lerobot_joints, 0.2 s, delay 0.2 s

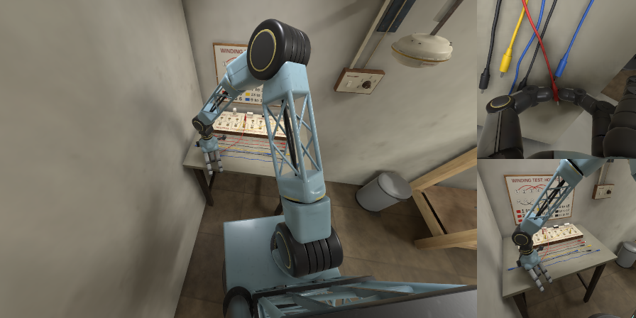R joints -5 43 30 109 -32 39 -137, 609 289 2, -4 -1 -100, -98 -19 4, 7, tips 0 -18 156, 30 124 158, 0 12 159, -30 124 157. Torso joints 444. Base. Camera 12 195 786, 58 -7 -81, -12 -99 0
{"j1.pos": -4.8, "j2.pos": 43.1, "j3.pos": 29.6, "j4.pos": 108.6, "j5.pos": -31.6, "j6.pos": 38.8, "j7.pos": -137.3, "grip.pos": 5, "thumb_x.pos": 0.0, "thumb_y.pos": -17.9, "thumb_z.pos": 155.9, "index_x.pos": 30.3, "index_y.pos": 124.0, "index_z.pos": 157.6, "middle_x.pos": 0.0, "middle_y.pos": 12.3, "middle_z.pos": 159.0, "ring_x.pos": -30.3, "ring_y.pos": 124.5, "ring_z.pos": 156.8, "t1.pos": 444.4, "forward.pos": 0.0, "left.pos": 0.0, "turn_left.pos": 0.0}

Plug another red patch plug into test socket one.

{"j1.pos": -3.9, "j2.pos": 42.2, "j3.pos": 30.8, "j4.pos": 107.9, "j5.pos": -30.0, "j6.pos": 41.5, "j7.pos": -137.7, "grip.pos": 0, "thumb_x.pos": 0.0, "thumb_y.pos": -3.7, "thumb_z.pos": 149.8, "index_x.pos": 30.3, "index_y.pos": 112.5, "index_z.pos": 166.4, "middle_x.pos": 0.0, "middle_y.pos": -8.1, "middle_z.pos": 147.5, "ring_x.pos": -30.3, "ring_y.pos": 112.8, "ring_z.pos": 166.2, "t1.pos": 444.1, "forward.pos": 0.1, "left.pos": 0.0, "turn_left.pos": 0.0}
